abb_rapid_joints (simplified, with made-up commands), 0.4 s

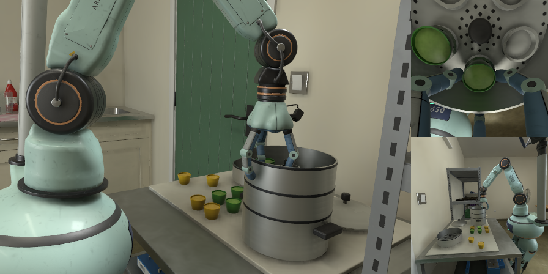R joints 28 12 122 4 41 86, 344 -181 195, 0 0 -100, -45 -90 0, 56, tips 0 -35 146, 26 18 148, -36 21 146. Torso joints 306. Base. Camera -121 -662 394, 53 83 -19, 85 -53 3
MoveAbsJ [27.6,11.9,122.0,3.8,41.2,86.1], v10, fine, tool0;
g_MoveTo 56.3;
Set_thumb [0.0,-34.7,146.3];
Set_index [26.4,17.8,147.9];
Set_middle [-36.3,21.1,146.5];
Set_torso [306.3];
Set_base [0.0,0.0,0.0];

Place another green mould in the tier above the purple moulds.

MoveAbsJ [26.7,8.1,120.1,3.3,46.8,85.8], v100, fine, tool0;
g_MoveTo 66.4;
Set_thumb [0.0,-40.3,146.3];
Set_index [36.0,20.9,146.6];
Set_middle [-35.4,20.2,146.5];
Set_base [-0.1,0.1,0.0];
